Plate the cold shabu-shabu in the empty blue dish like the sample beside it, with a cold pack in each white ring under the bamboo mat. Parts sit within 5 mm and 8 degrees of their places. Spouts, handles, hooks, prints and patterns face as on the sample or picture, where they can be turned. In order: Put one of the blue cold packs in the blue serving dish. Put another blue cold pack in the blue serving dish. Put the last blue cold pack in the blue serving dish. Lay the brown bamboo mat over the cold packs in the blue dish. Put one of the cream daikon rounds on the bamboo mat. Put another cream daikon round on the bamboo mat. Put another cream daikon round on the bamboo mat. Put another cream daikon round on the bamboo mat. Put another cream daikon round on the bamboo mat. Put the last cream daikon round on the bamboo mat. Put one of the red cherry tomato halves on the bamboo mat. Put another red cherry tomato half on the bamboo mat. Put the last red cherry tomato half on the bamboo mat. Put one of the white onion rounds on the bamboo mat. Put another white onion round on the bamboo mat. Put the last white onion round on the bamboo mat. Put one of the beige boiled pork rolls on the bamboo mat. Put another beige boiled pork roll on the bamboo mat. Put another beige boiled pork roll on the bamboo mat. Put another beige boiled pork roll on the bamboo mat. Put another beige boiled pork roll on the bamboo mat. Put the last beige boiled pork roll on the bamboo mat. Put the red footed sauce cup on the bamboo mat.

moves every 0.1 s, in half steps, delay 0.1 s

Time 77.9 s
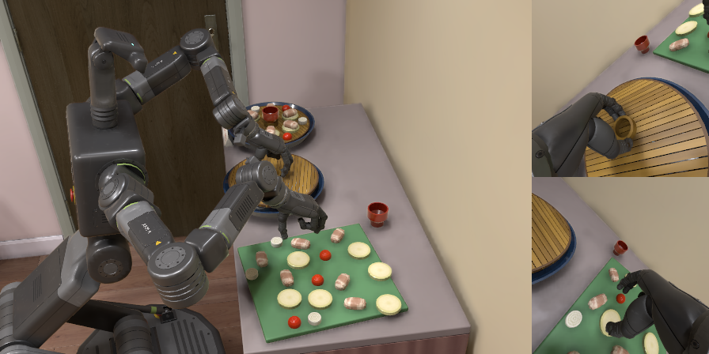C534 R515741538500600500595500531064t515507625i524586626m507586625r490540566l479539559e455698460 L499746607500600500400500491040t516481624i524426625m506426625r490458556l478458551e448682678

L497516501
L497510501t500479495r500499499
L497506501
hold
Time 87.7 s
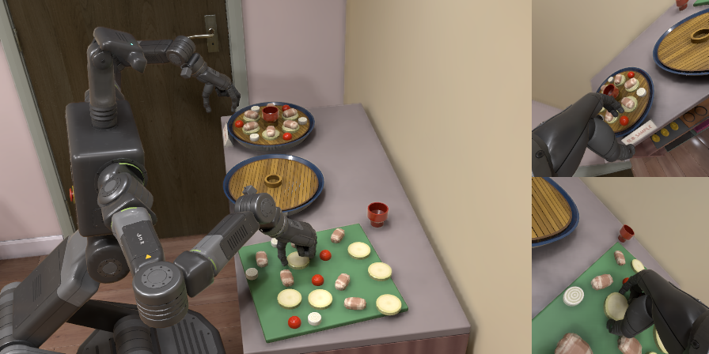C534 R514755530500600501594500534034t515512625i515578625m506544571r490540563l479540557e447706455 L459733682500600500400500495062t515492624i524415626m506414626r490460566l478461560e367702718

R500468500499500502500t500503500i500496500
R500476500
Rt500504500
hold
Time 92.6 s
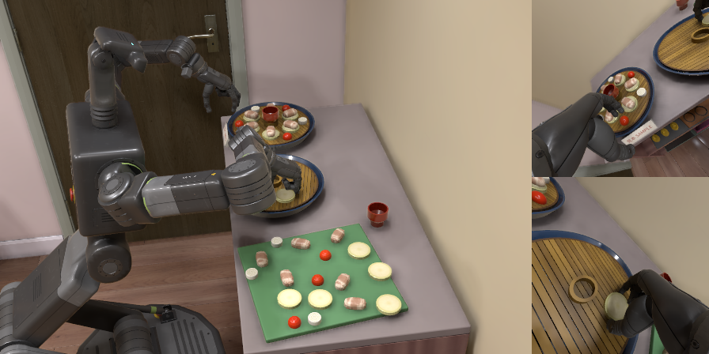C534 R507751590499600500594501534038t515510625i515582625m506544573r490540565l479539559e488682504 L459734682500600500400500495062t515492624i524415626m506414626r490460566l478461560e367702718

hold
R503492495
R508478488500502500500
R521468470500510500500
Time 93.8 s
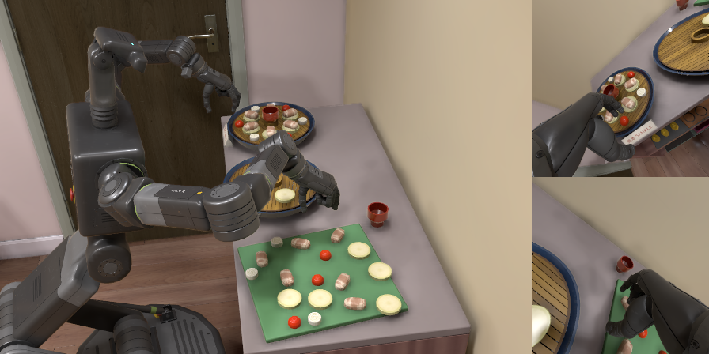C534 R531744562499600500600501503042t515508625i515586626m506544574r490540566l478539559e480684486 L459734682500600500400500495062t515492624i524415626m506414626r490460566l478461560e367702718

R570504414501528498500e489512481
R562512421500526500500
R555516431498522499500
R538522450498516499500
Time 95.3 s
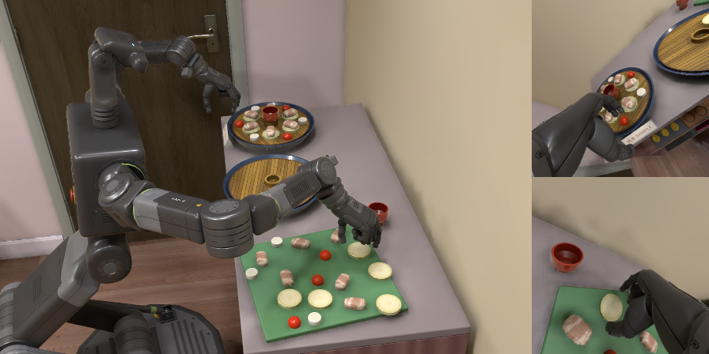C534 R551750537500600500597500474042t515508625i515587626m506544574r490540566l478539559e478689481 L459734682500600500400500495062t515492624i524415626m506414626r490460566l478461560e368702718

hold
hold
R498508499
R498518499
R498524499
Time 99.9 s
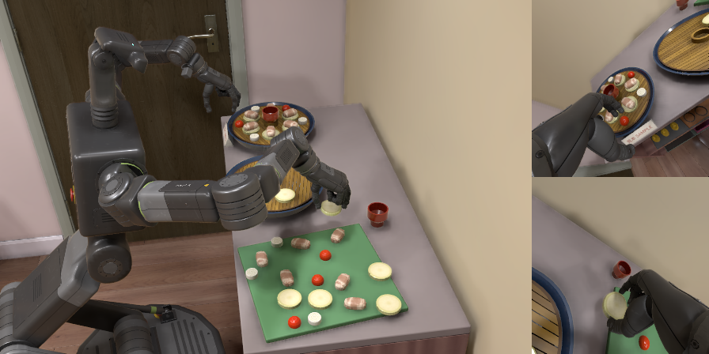C534 R534744571500600500600500500033t515514624i515580626m506544570r490540563l479540557e486682498 L459734682500600500400500495062t515492624i524415626m506414626r490460566l478461560e368702718

R452498592500478500500i501496500
R452500592502480501500
R453498590502480501500
R455502585503480499500
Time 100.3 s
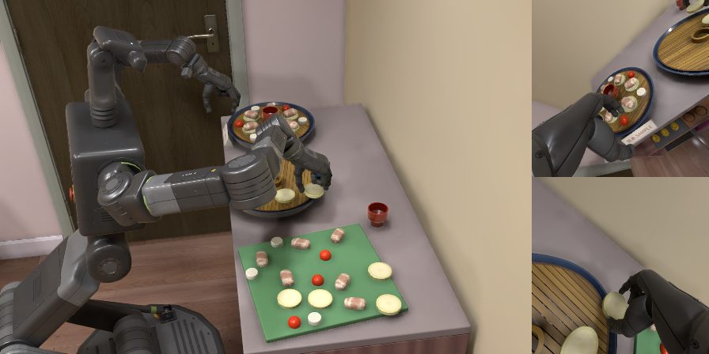C534 R524744591499600500599501515032t515514624i515579626m506544570r490540563l479540557e490680512 L459734682500600500400500495062t515492624i524415626m506414626r490460566l478461560e367702718

R462510571501484498500i500498500
R474520547500490500500
R487526522502494501500t500502500m500500501l500500501
R496522504r500500501e503506508
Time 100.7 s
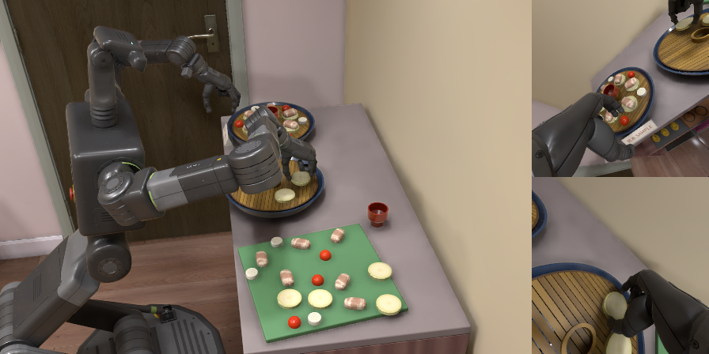C534 R518747604500600499597500525033t515514624i515579626m506544570r490540563l479540557e492680520 L459734682500600500400500495062t515492624i524415626m506414626r490460566l478461560e367702718

R499512497t500503500i500497499
R499504497
hold
Rt500504500i500497500m500500499r500500499l500500499
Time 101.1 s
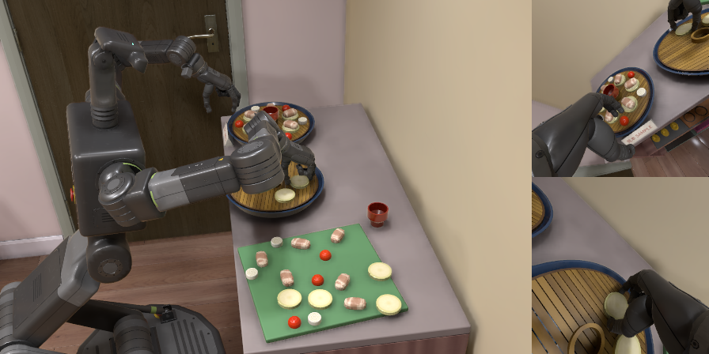C534 R517750605500600500597500526033t515513625i515579625m506544571r490540564l479540557e493681521 L459734682500600500400500495062t515492624i524415626m506414626r490460566l478461560e368702718

hold
hold
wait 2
R498498495
hold
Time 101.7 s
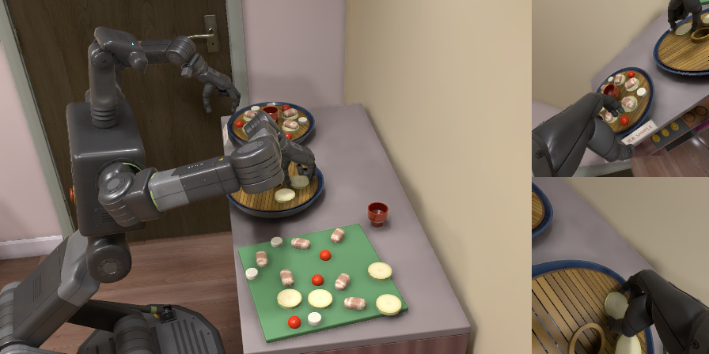C534 R517750605500600500597500526032t515514625i515579625m506544570r490540563l478540557e493681521 L459734682500600500400500495062t515492624i524415626m506414626r490460566l478461560e368702718

Rt500503500
Ri500497500
hold
Rm500500501
Rt500502500i500498500r500500501l501500501
Rt500499500i500501500m500500502r500500502
Rt500495500i500505500m500500503l500499502
Rt500494500i500506500m500500503r500500502l500500502
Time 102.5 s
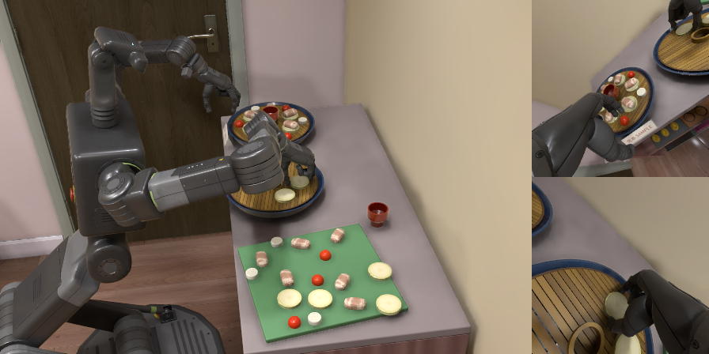C534 R517750605500600500597500526033t515513625i515580626m506544571r490540564l479540557e493681521 L459734682500600500400500495062t515492624i524415626m506414626r490460566l478461560e368702718

Ri500505500l500500502
Rl500500501
R498490495
R499474488500502500500
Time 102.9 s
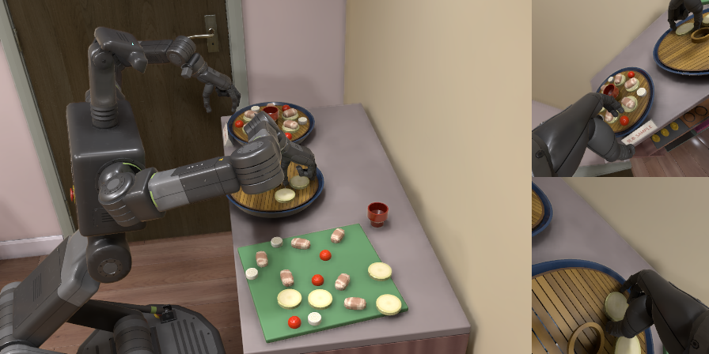C534 R517750605500600500597500526042t515508625i515586626m506544574r490540566l479539560e492681520 L459734682500600500400500495062t515492624i524415626m506414626r490460566l478461560e368702718

R496464464500510500500
R493468429500518500500
R489476401500526500500
R488488385500528500500
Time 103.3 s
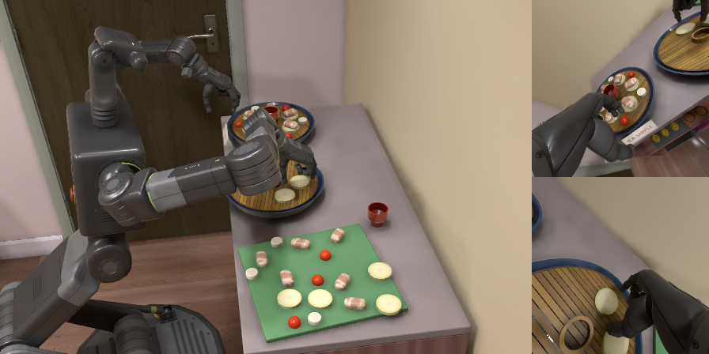C534 R516744595500600500599500517042t515507625i515586626m506544574r490540566l478539560e489678510 L459734682500600500400500495062t515492624i524415626m506414626r490460566l478461560e368702718

R487496384500528500500
R487500384497530501500e465506418
R487500384497530501500e459508417
R488498385500530500500e452514413
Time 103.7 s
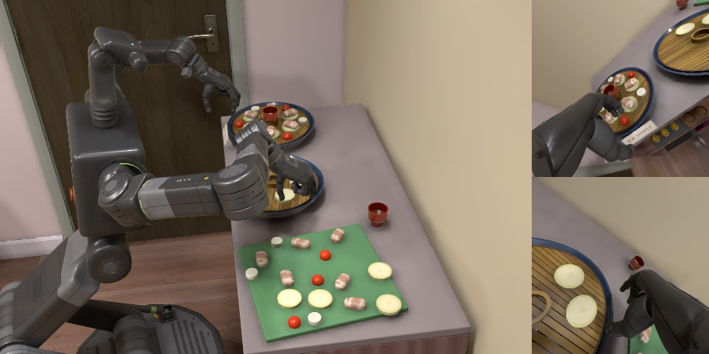C534 R514744574500600500600500498042t515507625i515586626m506544574r490540566l478539560e484680496 L459734682500600500400500495062t515492624i524415626m506414626r490460566l478461560e367702718

R488498385500530500500
R487498382499530502500
R488500385497530501500
R488500385497530501500
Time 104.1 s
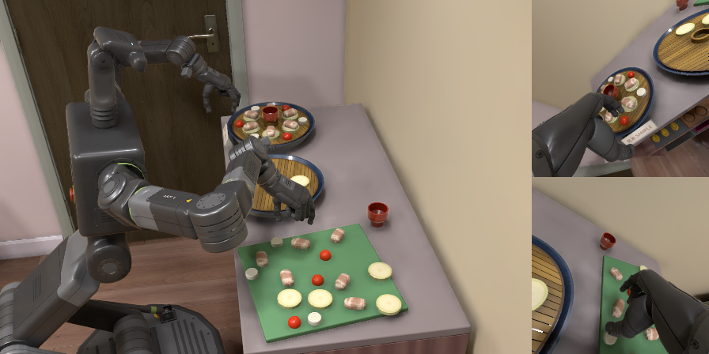C534 R512744546500600501597501474042t515507625i515586626m506544574r490540566l478539560e469687473 L459734682500600500400500495062t515492624i524415626m506414626r490460566l478461560e367702718

R488498385498530499500
R487498386500530500500
R488498385500530500500
R487500386497530501500
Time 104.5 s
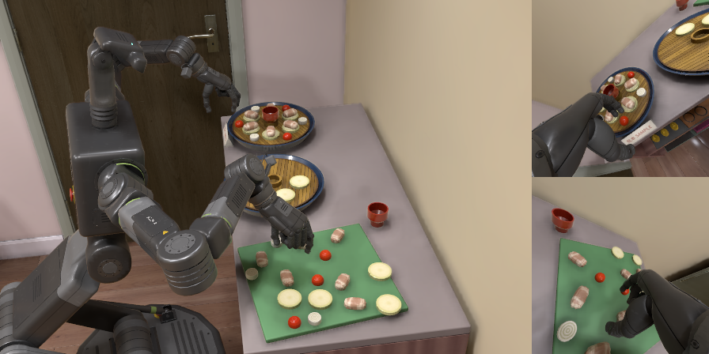C534 R509744522500600501589501454042t515507625i515586626m506544574r490540566l478539560e453700459 L459733682500600500400500495062t515492624i524415626m506414626r490460566l478461560e367702718

R490506394497528501500
R492516409498524499500
R494526436498518499500
R496528467
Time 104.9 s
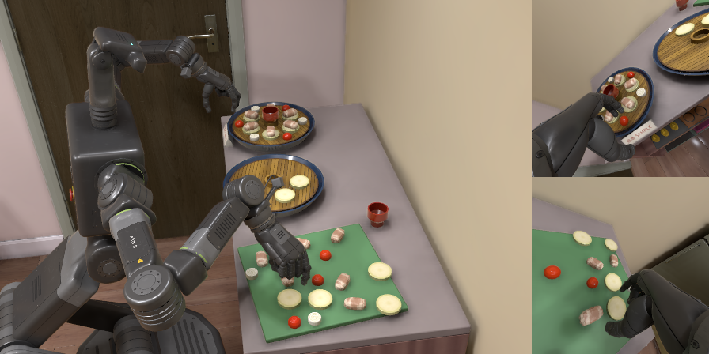C534 R507746501500600501578500438042t515507625i515586626m506544574r490540566l478539560e440711453 L459733682500600500400500495062t515492624i524415626m506414626r490460566l478461560e367702718

R499522488
R501510498499500502500
hold
hold
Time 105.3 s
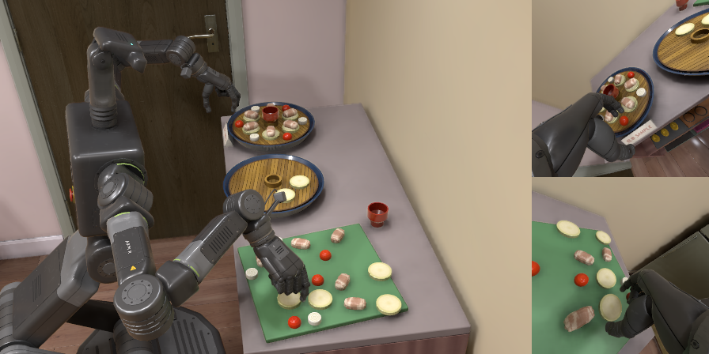C534 R507750498499600500577500436042t515507625i515586626m506544574r490540566l478539560e439712453 L459733682500600500400500495062t515492624i524415626m506414626r490460566l478461560e367702718

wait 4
R501500503
hold
R501498503
hold
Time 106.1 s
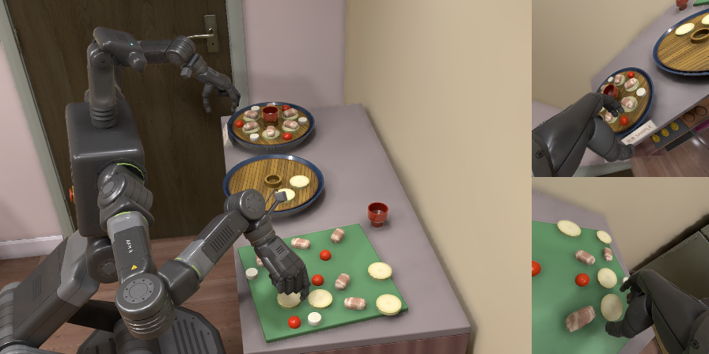C534 R507750499499600500577500436042t515507625i515586626m506544574r490540566l478539560e439711453 L459733682500600500400500495062t515492624i524415626m506414626r490460566l478461560e367702718

hold
hold
R500510500
R500520500
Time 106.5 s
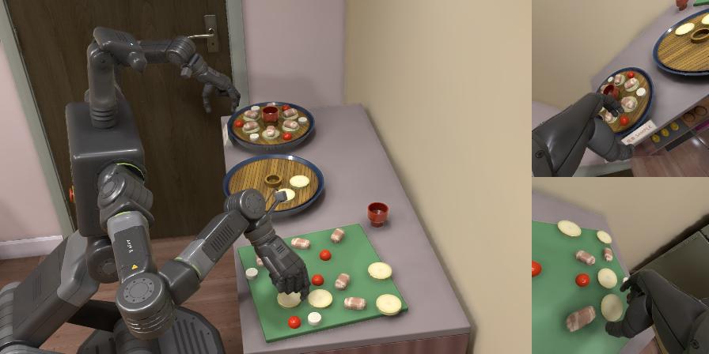C534 R507751499499600500577500436042t515507625i515586626m506544574r490540566l478539560e439711453 L459733682500600500400500495062t515492624i524415626m506414626r490460566l478461560e367702718

R500524500
R501522498
R500516500499500497500
R500510500
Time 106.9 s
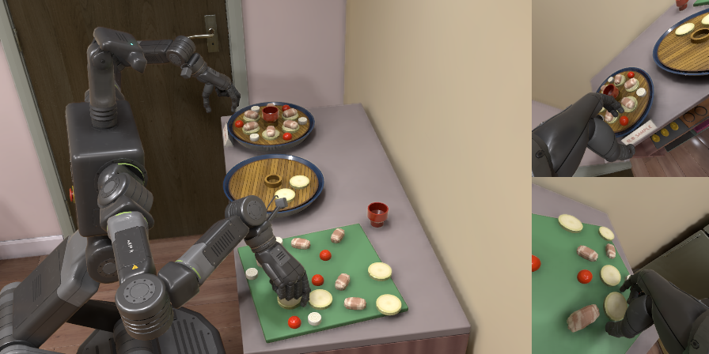C534 R507755499500600500577500436042t515507625i515586626m506544574r490540566l478539560e439712453 L459733682500600500400500495062t515492624i524415626m506414626r490460566l478461560e367702718

hold
hold
R500500500
hold
hold
Rt500503500i500496500
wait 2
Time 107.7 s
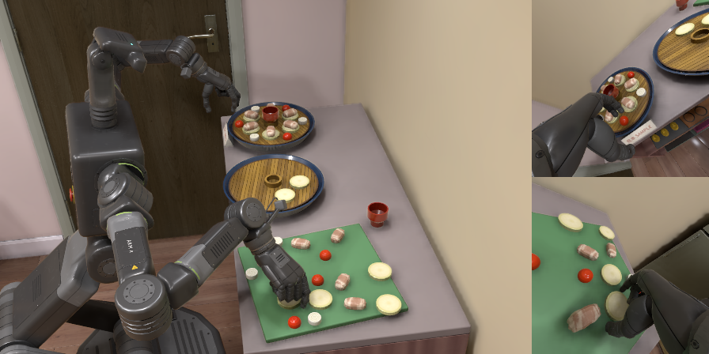C534 R507756499500600500577500436040t515508625i515583626m506544574r490540566l478539560e438712453 L459733682500600500400500495062t515492624i524415626m506414626r490460566l478461560e367702718

Rt500503500i500496500
hold
hold
Rt500503500
Rt500503500
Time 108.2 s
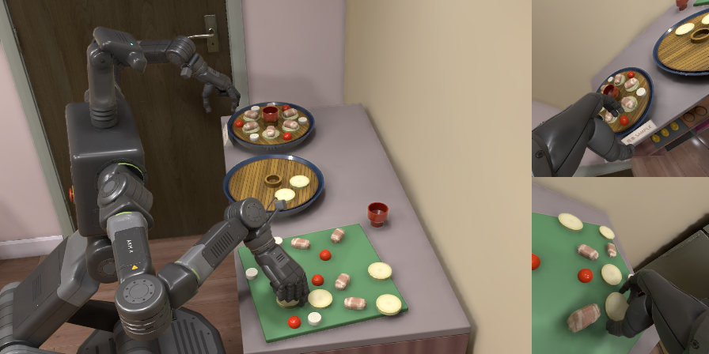C534 R507756499500600500577499436036t515511625i515580626m506544574r490540566l478539560e438712453 L459733682500600500400500495062t515492624i524415626m506414626r490460566l478461560e367702718

Rt500503500
Rt500504500
Rt500502500i500496500m500500499l501500499
Rm500500498r500500498l501500498
Rt500502500m500500497
Rt500503500l500500498
R500492500i501496500m500500498r499501499
R500478500
R500470500502500501500r500500499
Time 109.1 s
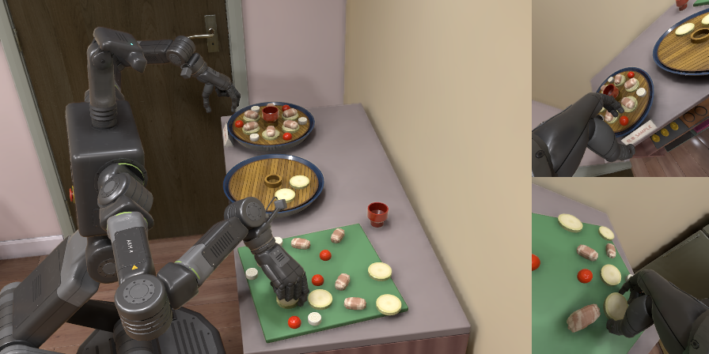C534 R507754498500600500577499436034t515511625i515578626m506544571r490541563l479539557e438712453 L459733682500600500400500495062t515492624i524415626m506414626r490460566l478461560e367702718

R502468501t500504499i500497499r500500499
R502476501
hold
hold
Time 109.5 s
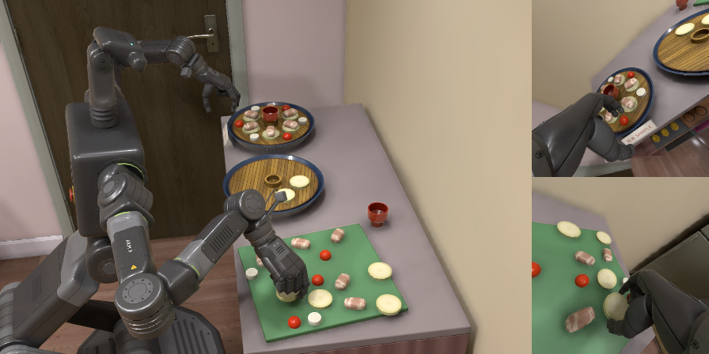C534 R507750499500600500577500436033t515512624i515578625m506544571r490541562l479539557e439711453 L459733682500600500400500495062t515492624i524415626m506414626r490460566l478461560e367702718

Rt500503500
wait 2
R500484509
R500472522
R502472555
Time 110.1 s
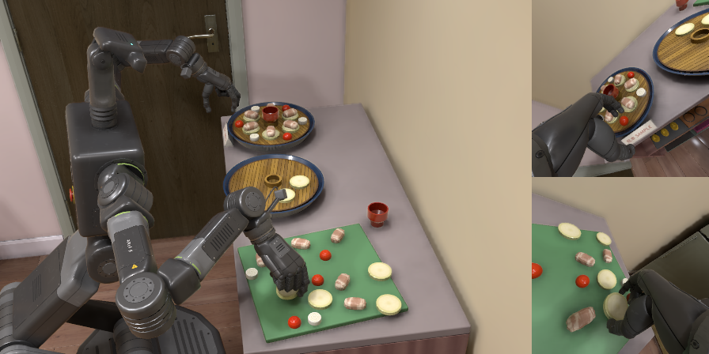C534 R507747501500600500577500436034t515512624i515578625m506544571r490541562l479539557e441710453 L459733681500600500400500495062t515492624i524415626m506414626r490460566l478461560e367702718

R503480584499498502500
R500488603e590430547
R497494608500498500500e590426556
R494496611500498500500e593428573
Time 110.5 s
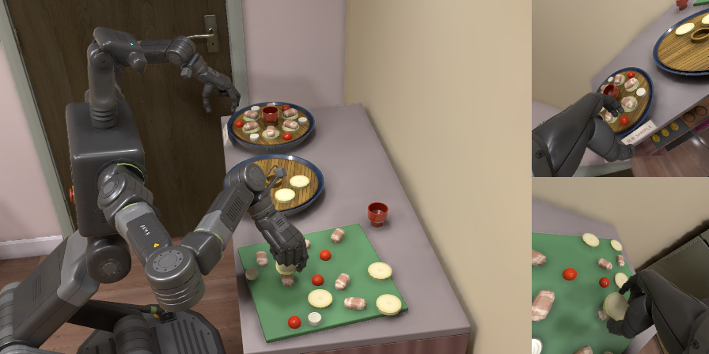C534 R507744520500600500578500437034t515512624i515578625m506544571r490541562l479539557e459696463 L459734682500600500400500495062t515492624i524415626m506414626r490460566l478461560e368702718

R489500611500496500500e589436582
R486500609e582446590
R483498610502496501500e574452597
R479498608502496501500e567462603
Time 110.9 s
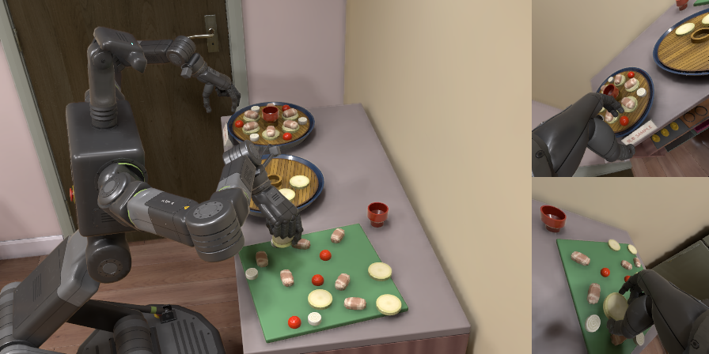C534 R504744544500600499579500439033t515512624i515578625m506544571r490541562l479539557e477684482 L459734682500600500400500495062t515492624i524415626m506414626r490460566l478461560e368702718

R476498606e554452612
R472498605502498501500e541448619
R469496603500496500500e532458619
R464496603e522458618
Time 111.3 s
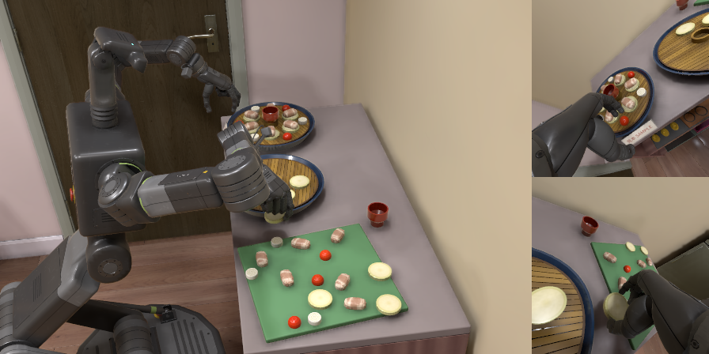C534 R499744566500600499580500441033t515512624i515578625m506544571r490541562l479539557e486674507 L459734682500600500400500495062t515492624i524415626m506414626r490460566l478461560e368702718

R463500600502496501500e507458620
R462504595
R462510586503496499500
R471520559
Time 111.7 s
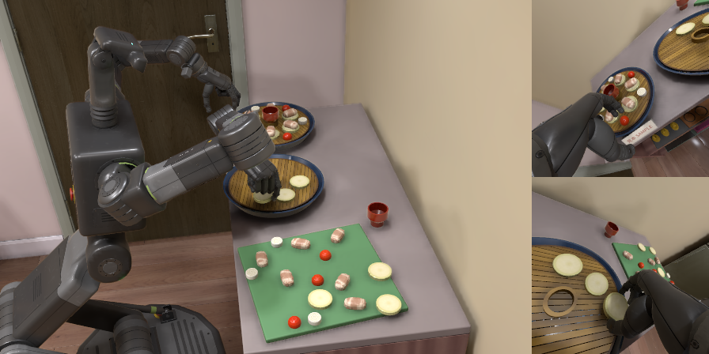C534 R492745585500600500581500442033t515512624i515578625m506544571r490541562l479539557e488669526 L459734682500600500400500495062t515492624i524415626m506414626r490460566l478461560e368702718

R484526532
R492522512
R496514503
hold
